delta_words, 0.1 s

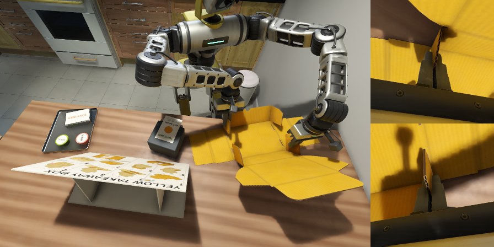R 183 610 386, 6 95 -30, -98 0 -18, 2. L 437 603 283, 0 100 -5, -98 -1 -17, 2. Base. Camera 660, 1 85 53, 100 -1 0

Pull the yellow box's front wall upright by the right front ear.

R right 2 down 1 near 7 tipaway 9 tipleft 2 close 2 L down 1 away 4 tipnear 6 tipright 1 close 2 B500500500
